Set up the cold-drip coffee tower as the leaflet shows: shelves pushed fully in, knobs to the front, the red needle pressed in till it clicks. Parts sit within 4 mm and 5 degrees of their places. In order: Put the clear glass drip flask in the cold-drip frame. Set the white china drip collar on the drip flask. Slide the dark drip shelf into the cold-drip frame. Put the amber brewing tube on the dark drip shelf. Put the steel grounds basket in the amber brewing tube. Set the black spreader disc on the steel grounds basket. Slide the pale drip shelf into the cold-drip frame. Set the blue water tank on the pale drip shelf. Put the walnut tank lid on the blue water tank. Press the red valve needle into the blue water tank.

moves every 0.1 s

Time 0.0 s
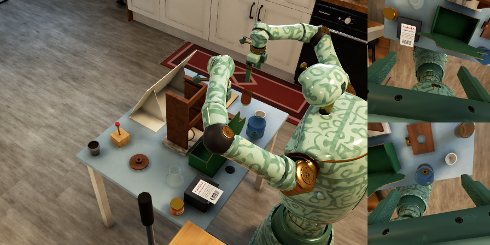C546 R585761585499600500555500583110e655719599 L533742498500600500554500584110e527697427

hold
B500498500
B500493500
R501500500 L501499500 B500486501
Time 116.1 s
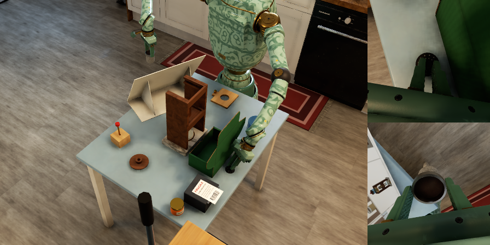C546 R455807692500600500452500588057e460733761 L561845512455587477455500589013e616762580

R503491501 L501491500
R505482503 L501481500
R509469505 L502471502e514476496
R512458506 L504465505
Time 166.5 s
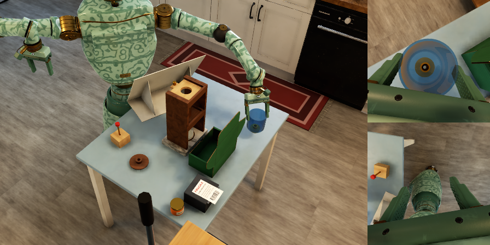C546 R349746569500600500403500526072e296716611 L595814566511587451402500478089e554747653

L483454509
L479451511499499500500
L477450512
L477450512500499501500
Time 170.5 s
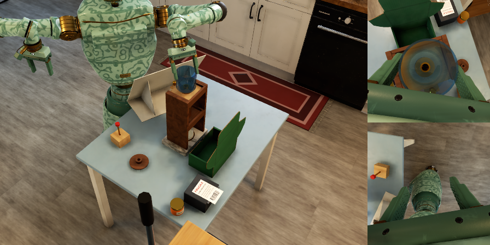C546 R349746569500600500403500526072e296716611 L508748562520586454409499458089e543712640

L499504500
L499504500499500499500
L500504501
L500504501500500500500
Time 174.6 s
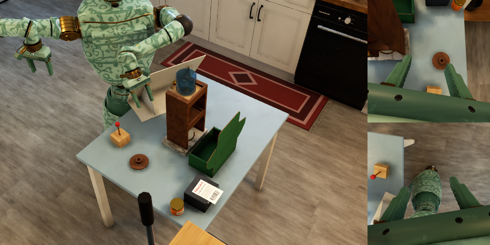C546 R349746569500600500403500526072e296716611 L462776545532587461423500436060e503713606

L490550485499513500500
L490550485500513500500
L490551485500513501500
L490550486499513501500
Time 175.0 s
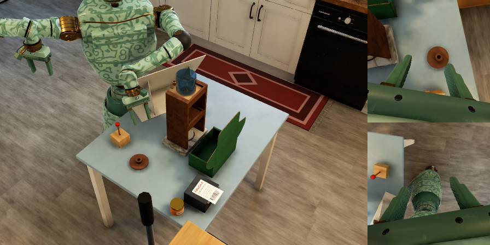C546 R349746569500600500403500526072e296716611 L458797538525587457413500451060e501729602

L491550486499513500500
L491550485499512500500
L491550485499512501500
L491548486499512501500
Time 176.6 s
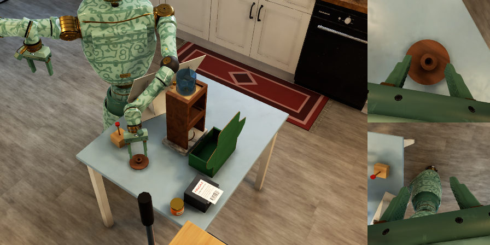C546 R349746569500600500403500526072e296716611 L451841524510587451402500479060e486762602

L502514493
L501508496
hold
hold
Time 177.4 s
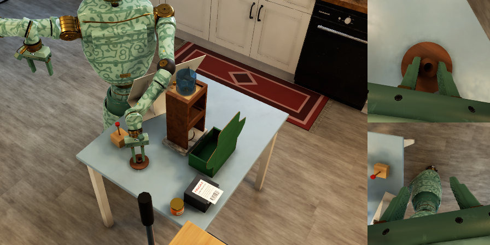C546 R349746569500600500403500526072e296716611 L452845522510587451402500479031e483765602

hold
hold
hold
hold
L500491501
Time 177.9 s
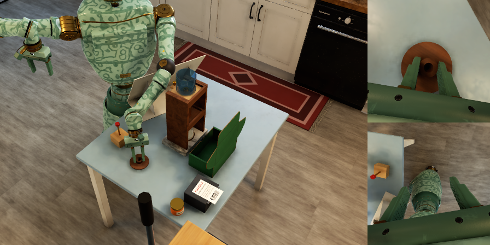C546 R349746569500600500403500526072e296716611 L452845522510587451402500479031e483766602

L499482500
L497472499
L494467497500498500500e502479494
L486465492500494500500e486480494
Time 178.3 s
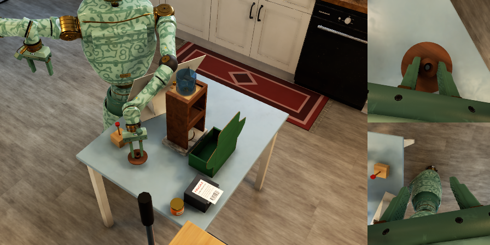C546 R349746569500600500403500526072e296716611 L450833521511586451403500477031e486759601

L480464490500492500500e473483494
L485458493500494500500
L497451499500499500500
L510451506500504500500
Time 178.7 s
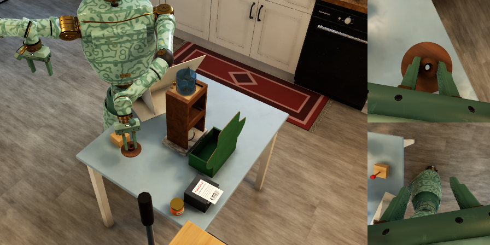C546 R349746569500600500403500526072e296716611 L446815519514586452404500471031e481750599

L518457510500506500500
L517468510500506500500
L512479507501505500500e521484503
L506490504
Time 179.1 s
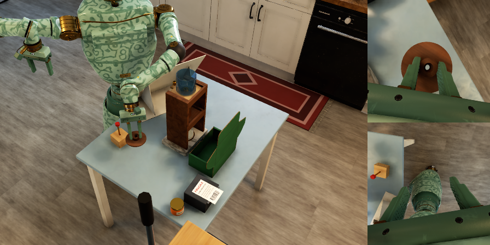C546 R349746569500600500403500526072e296716611 L452803522510587451402500479031e495741599

hold
hold
hold
R500499501 L500498501
R500495501e500498500 L500494501e501501502
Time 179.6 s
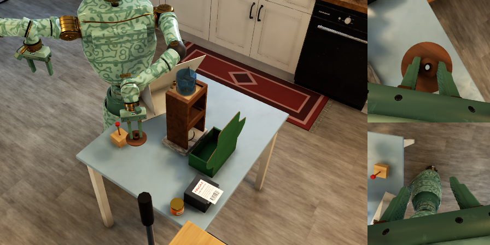C546 R349746569500600500403500526072e296716611 L452802522510587451402500479031e495740600

R500488502e500493500 L500487501499500500500e501501504
R500481502499500500500e500485501 L500480501e499498506
R500475502e501480501 L500474501e497494507
R500473501e502478501 L500472501e495491507
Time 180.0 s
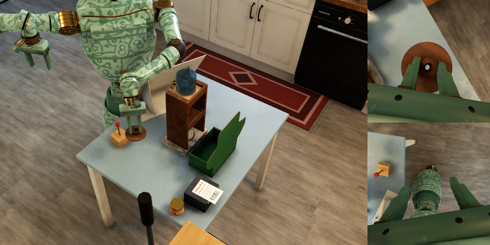C546 R349737569500600500403501526072e297711612 L452793522510586451402499479031e495738602

R500475501e502478501 L500475500e495489507
R500479501e501479502 L500479500e494489506
R500481500e501480502 L500481500e494489506
R500481500e501480502 L500481501e494489506
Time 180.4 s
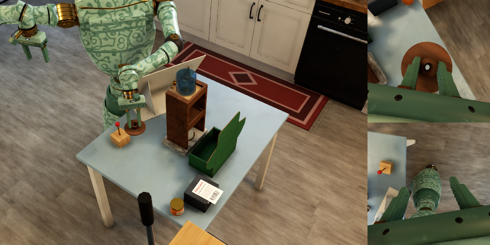C546 R349728569500600500403500526072e297702612 L452784522510586451402500479031e493734604

R500480500e501480502 L500480501e494488506
R500480501e501479502 L500480500e493488506
R500480501e501479502 L500481500e492489506
R500480500e501479501 L500480501e492490506
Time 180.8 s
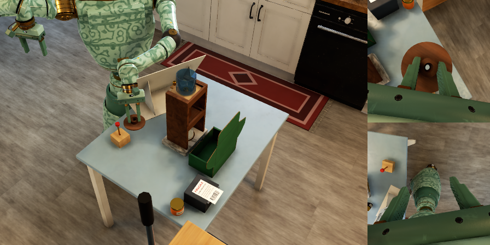C546 R349720569500600500403500526072e298693613 L452776522510586451402500479031e490729607

R500482499e501480501 L500482501e491492507
R500487500e500484500 L500488500e490495506
R500495500501500500500 L500496500500500500500e492502504
Le496505502
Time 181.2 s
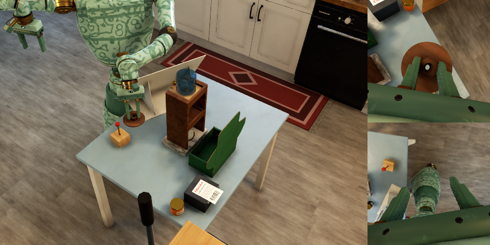C546 R349716569500600501403500526072e298686613 L452772522510587451402500479031e486727609

hold
hold
hold
L504492504
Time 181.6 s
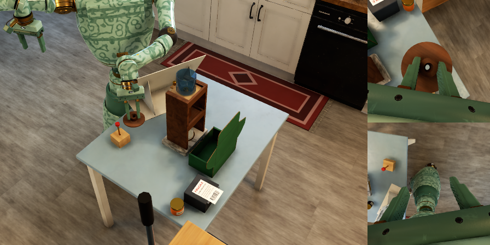C546 R349716569500600501403500526072e298686613 L452772522510587451402500479031e486728609

L509485506500499500500
L515475510500498500500
L520467514500497500500
L524460517501497500500
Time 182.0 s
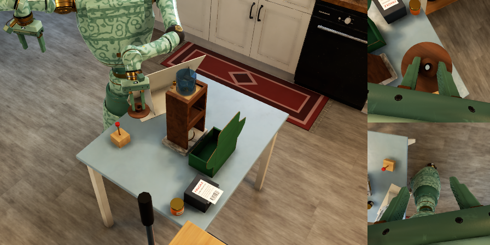C546 R349716569500600501403500526072e298686613 L459761527511586451403499476031e494726610

L525458519501497500500
L525457519501497500500
L526458519501497500500
L527458519501497500500
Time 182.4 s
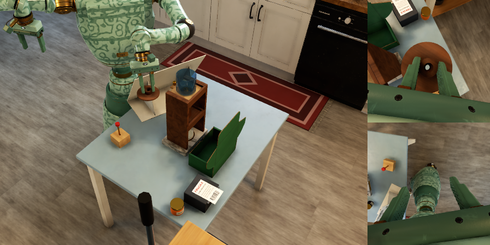C546 R349716569500600501403500526072e298686613 L469743535513587452404499473031e505719613

L529460521501497499500
L532463523500496499500
L535468526500496500500
L538476528501496500500
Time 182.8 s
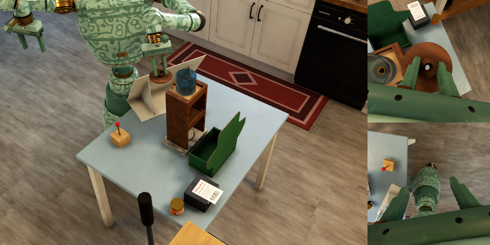C546 R349716569500600501403500526072e298686613 L483729544516586452405499468031e517712618

L541483529501495500500
L543491530501494500500
L543498531501495500500
L539506528501496500500
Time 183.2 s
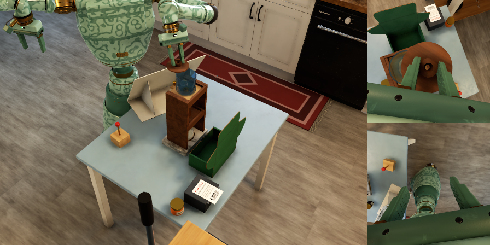C546 R349716569500600501403500526072e298686613 L501726557519586453408500461031e532709629

L532513524501496500500
L519517514
L508517506
L502511501
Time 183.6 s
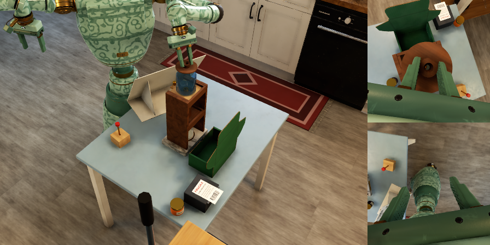C546 R349716569500600501403500526072e298686613 L508733562521587455409500459031e539712637

hold
hold
hold
L500500501
L499503501
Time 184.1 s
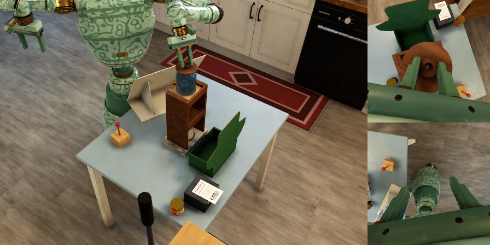C546 R349716569500600501403500526072e298686613 L508734562521587455409500459031e539713637

L499504502
L500504502500500499500
L500504501
L500505500
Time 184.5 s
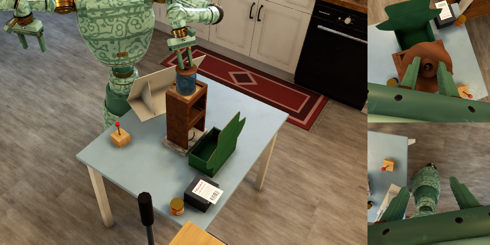C546 R349716569500600501403500526072e298686613 L508736562521587455409501459031e539714638

L500505500
L500505501
L500505501
L500505501
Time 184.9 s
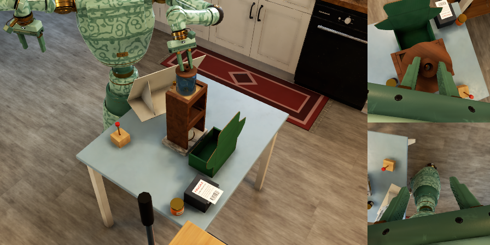C546 R349716569500600501403500526072e298686613 L508738562521587455409501459031e540716638

L500504500
L500504500
L500505501
L500505501
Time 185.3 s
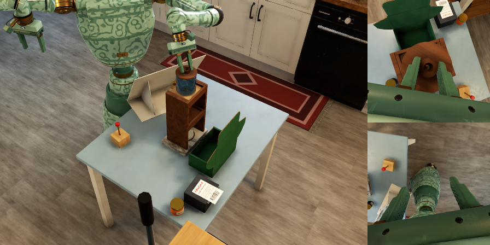C546 R349716569500600501403500526072e298686613 L508740562521586455409501459031e540717638

L500505501
L500504500
L500504500
L500504501
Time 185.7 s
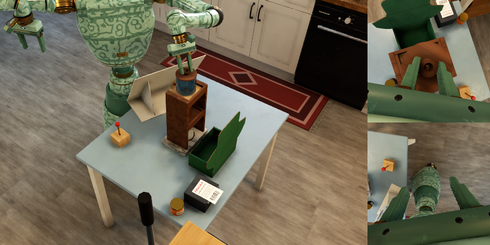C546 R349716569500600501403500526072e298686613 L508742562521587455409501459031e540718639

L500504501
hold
L500499501500500500500
hold
hold
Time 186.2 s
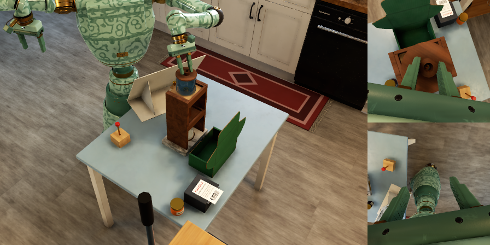C546 R349716569500600501403500526072e298686613 L508743562521586454409501459031e540718639

L500500500
hold
hold
L500500501500500500515
hold
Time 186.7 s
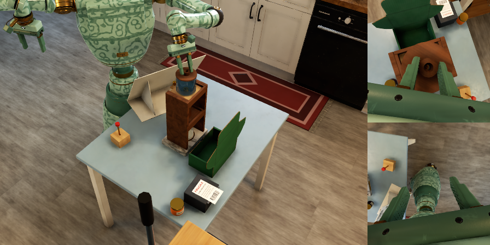C546 R349716569500600501403500526072e298686613 L508743562522586454409501459045e540718639

hold
L500499500
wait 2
L499492501
L499482501
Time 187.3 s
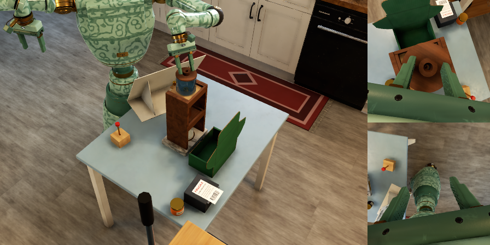C546 R349716569500600501403500526072e298686613 L508741562521586454409501459046e540718639

L495473501
L488469500501500501505
L471476500502502501500
L454487500502503501500
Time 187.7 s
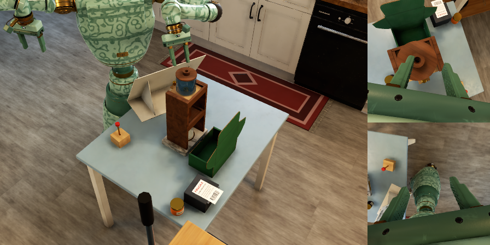C546 R349716569500600501403500526072e298686613 L499730562520587455408501460051e537709634

L445497499503504501500
L443502499503504501500e471492472
L444508500503505501500
L446515500502505502500
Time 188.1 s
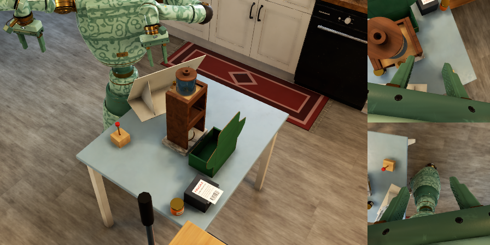C546 R349716569500600501403500526072e298686613 L476732562516589458406501466051e525705623

L450524500502504502500
L454532500502503501500e471518481
L460539500502503501500e474527485
L466545500501503501500e478532490
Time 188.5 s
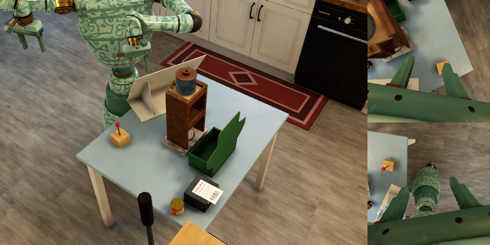C546 R349716569500600501403500526072e298686613 L457747561513591460405501470051e513712615

L471547500501502501500e480534494
L473549500501502501500
L473550500501502501500
L473550500500502501500
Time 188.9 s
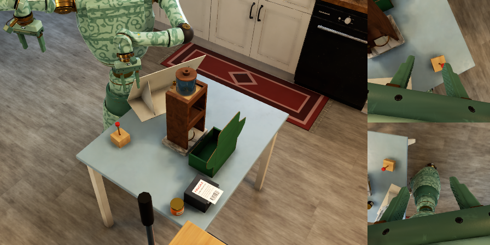C546 R349716569500600501403500526072e298686613 L445768561511592462404501473051e504725613

L473549500500502501500
L474549500501503501500
L474549500501503501500
L474550500501502501500
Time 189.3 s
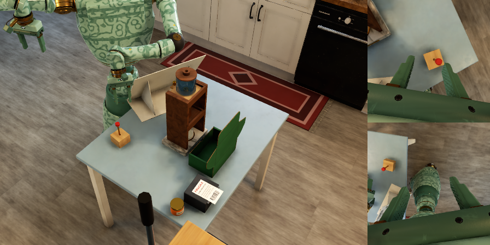C546 R349716569500600501403500526072e298686613 L434789561509593463403500476051e494738614

L474548499500502501500
L476544499500502501500
L482534500500502501500
L489523501
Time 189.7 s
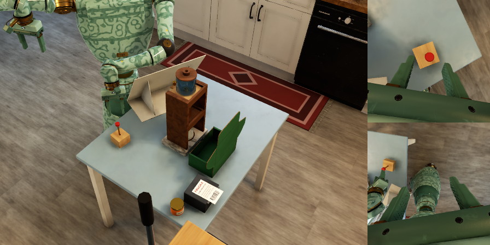C546 R349716569500600501403500526072e298686613 L424805561508593464402500478051e483747617

L496511500
L499503500
hold
hold
L501508497
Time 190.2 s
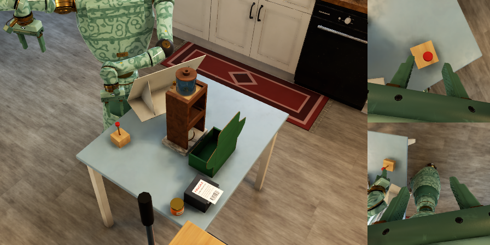C546 R349716569500600501403500526072e298686613 L424807561507593464402499478051e481748617

L502516494
L503521493
L503521492
L502519493
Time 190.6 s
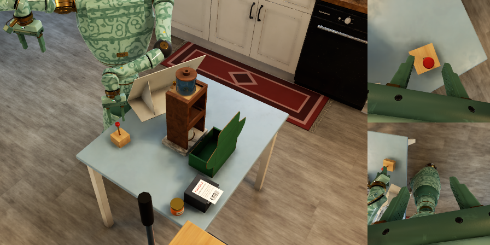C546 R349716569500600501403500526072e298686613 L425815558508593464402500478051e478750619

L501515494
L501508496
hold
L500500501
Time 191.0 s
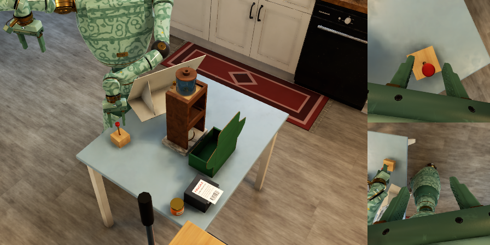C546 R349716569500600501403500526072e298686613 L425819556508593464402500478051e476751619

L500500501500500500460
L500500500500500500460
L500499500500500500468
hold
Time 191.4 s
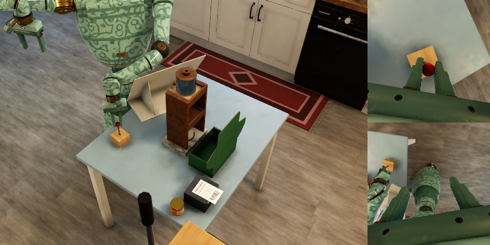C546 R349716569500600501403500526072e298686613 L425819556508593464402500479021e476751619

hold
hold
L500492500
L500483500
L500476501
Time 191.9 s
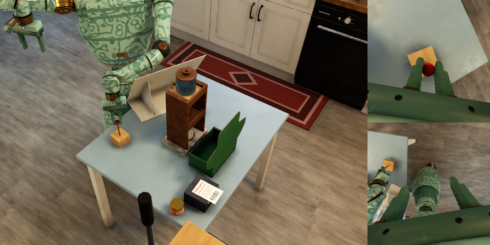C546 R349716569500600501403500526072e298686613 L425815556507593464402499479021e477750619

L499474501
L500471501e507488493
L501467500e508485492
L505462501
